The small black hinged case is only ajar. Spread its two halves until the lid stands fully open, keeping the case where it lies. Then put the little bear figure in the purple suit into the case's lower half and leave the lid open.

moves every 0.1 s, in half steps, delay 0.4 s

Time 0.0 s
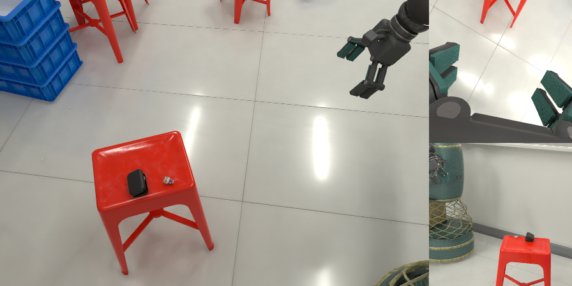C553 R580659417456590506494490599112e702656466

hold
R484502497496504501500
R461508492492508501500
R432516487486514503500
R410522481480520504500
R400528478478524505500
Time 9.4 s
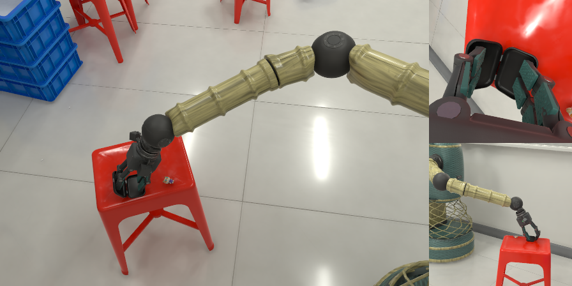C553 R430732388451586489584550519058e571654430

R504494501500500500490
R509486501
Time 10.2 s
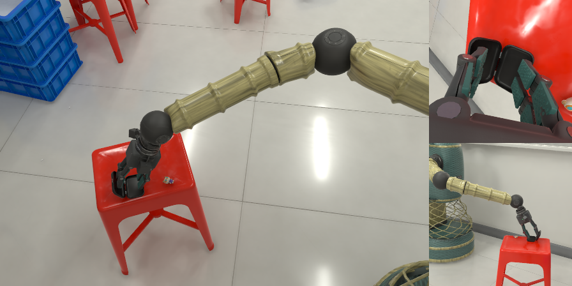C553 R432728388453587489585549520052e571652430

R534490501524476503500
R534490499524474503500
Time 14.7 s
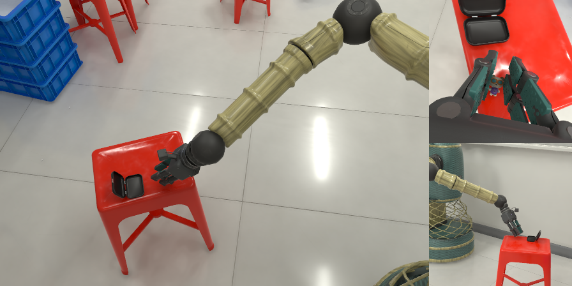C553 R454729392437577514522500598021e584637442

R447494492499466503500e475514481
R460502494501472502500e480518485
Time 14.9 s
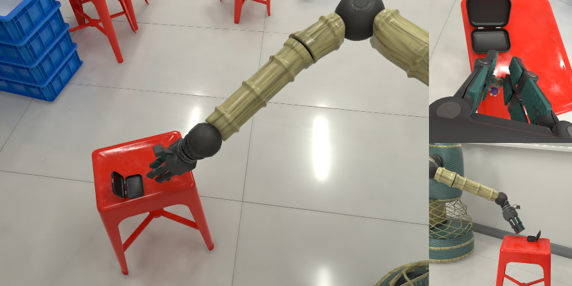C553 R451724390436577508512500599021e584634442

R476508497501480502500e489520493
R489506497e495514497
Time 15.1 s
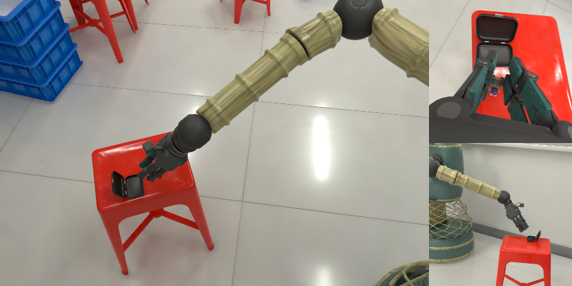C553 R444721389437577499499500600021e582633440

Re497506499
R501498497500500500500
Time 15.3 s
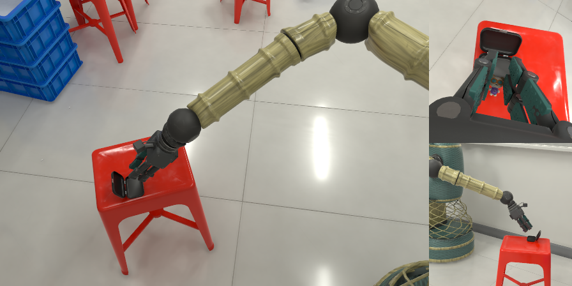C553 R438720388437577491486500599021e579634437

hold
R500498500
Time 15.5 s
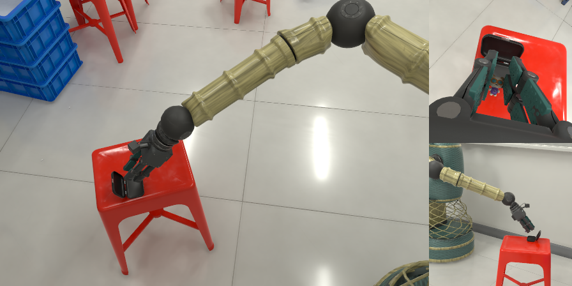C553 R435721388438577486479500598021e578636436

R497502499
R488514496
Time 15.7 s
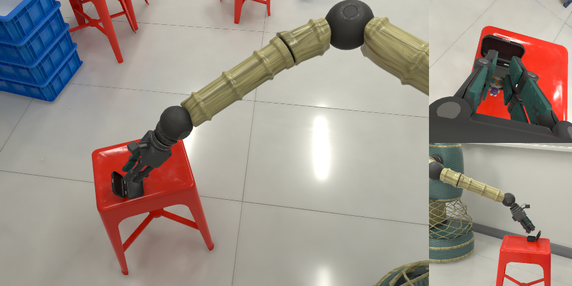C553 R435722388437577486478500597021e577637436

R479528492
R479540492
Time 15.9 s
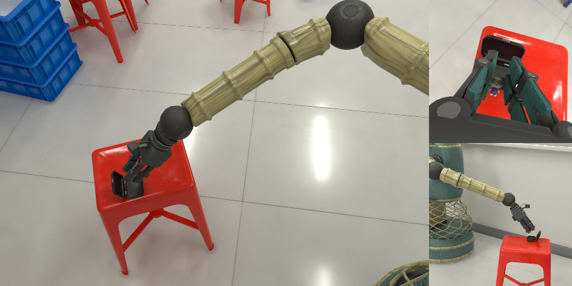C553 R435721388438577485478500597021e578637436

R484544497
R491536499
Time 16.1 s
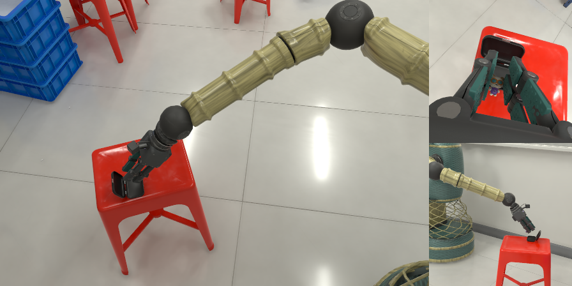C553 R435721388438577485478500597021e577637436

R497522499
R500508500
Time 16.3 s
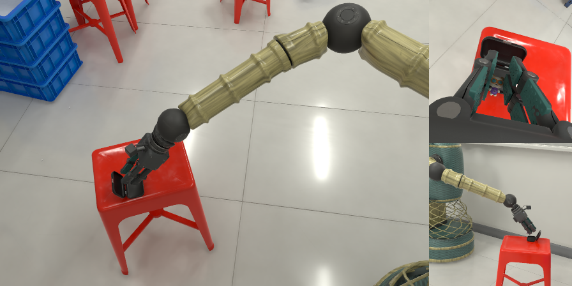C553 R432724387438577485477500597021e575639434

hold
R500502500
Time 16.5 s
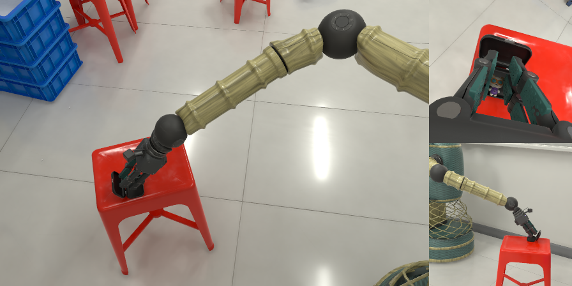C553 R430729387438577485478500597021e573642432

hold
R502502499500500500510
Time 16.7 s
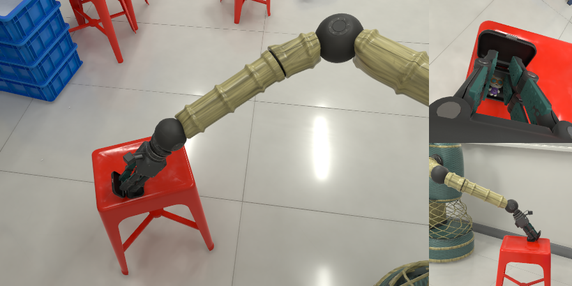C553 R430732387438577485478500597021e572643432

hold
hold
hold
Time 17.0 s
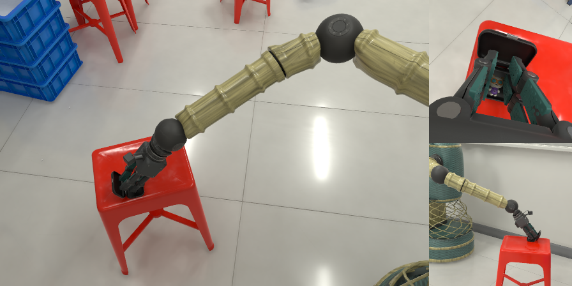C553 R430732387438577485478500597021e572643432

R499496498
R504486501
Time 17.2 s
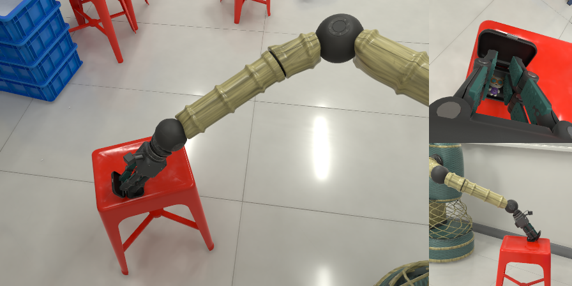C553 R430732387438577485478500597027e572643432

R511470501
R521448506
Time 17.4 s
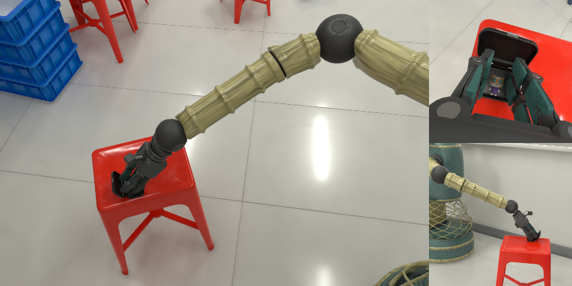C553 R430733387438577485478500597031e572643432

R530432507500500500539
R541420510
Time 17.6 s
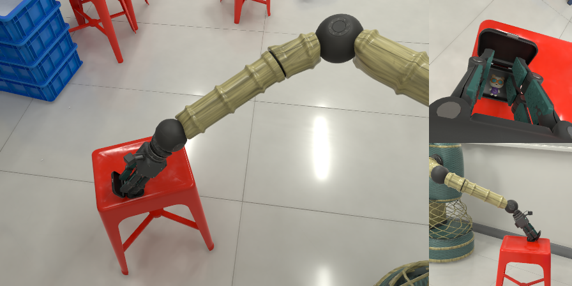C553 R430732387438577485478500597031e572643432

R550418511500500500540
R549426509500500500536
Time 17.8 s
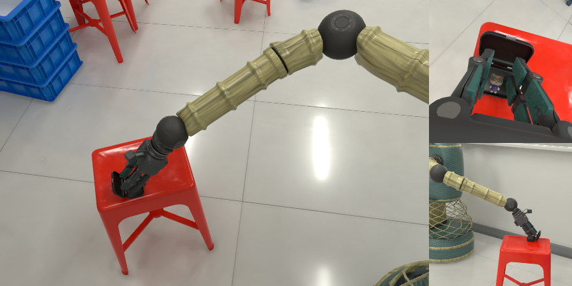C553 R432728387437577486478500597031e573641433

R540442508
R524470503
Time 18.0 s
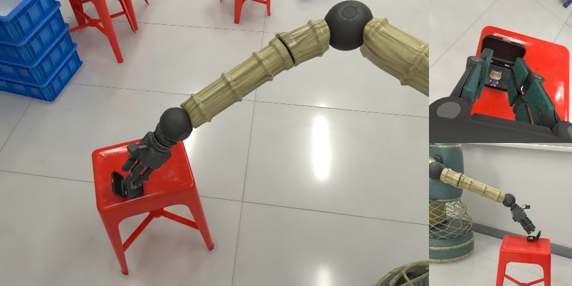C553 R435720388437576486478500597043e577637436

R509490501
hold
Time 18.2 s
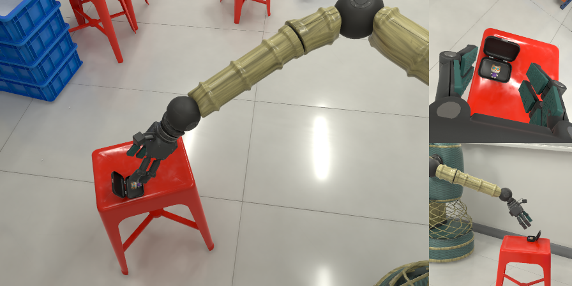C553 R441711389437576486478500598078e582632440

hold
hold
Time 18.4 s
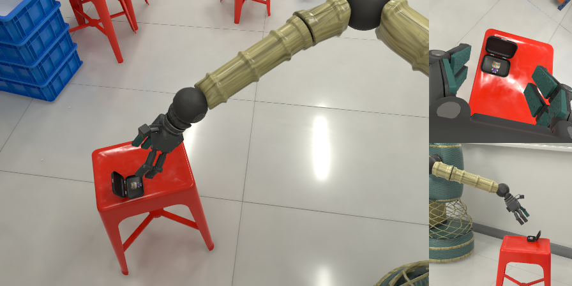C553 R445706390437576486478500598090e587628443

hold
hold
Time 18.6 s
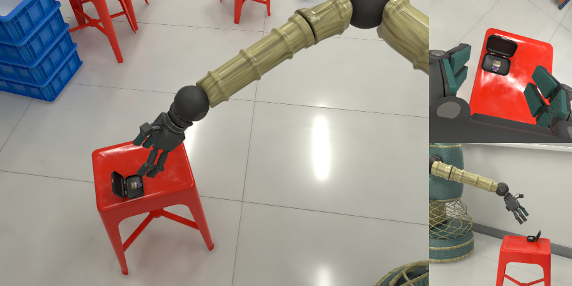C553 R445706390437576486478500598090e588628444

hold
hold
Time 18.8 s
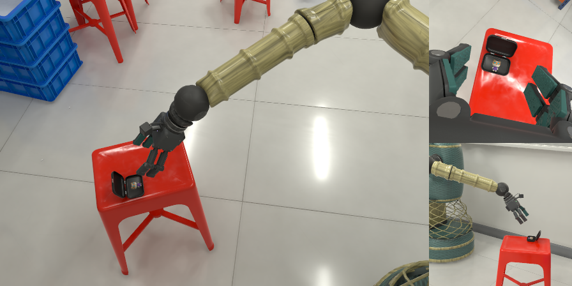C553 R445706390437576486478500598090e588628444

hold
hold
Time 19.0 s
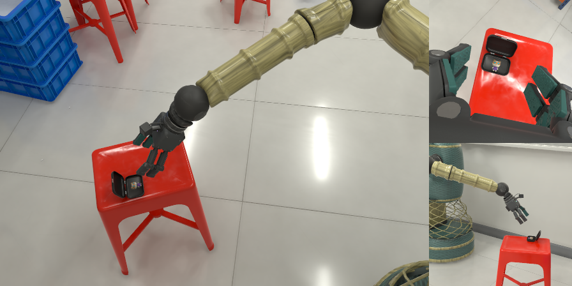C553 R445706390437576486478500598090e588628444

hold
hold
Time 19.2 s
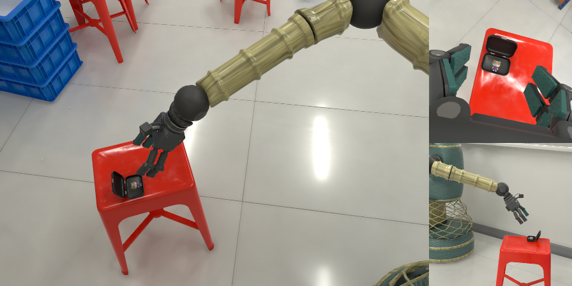C553 R445706390437576486478500598090e588628444

hold
hold
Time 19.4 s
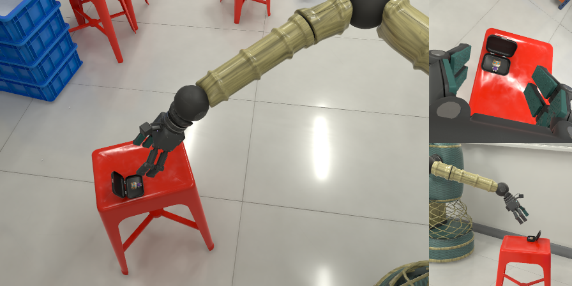C553 R445706390437576486478500598090e588628444

done
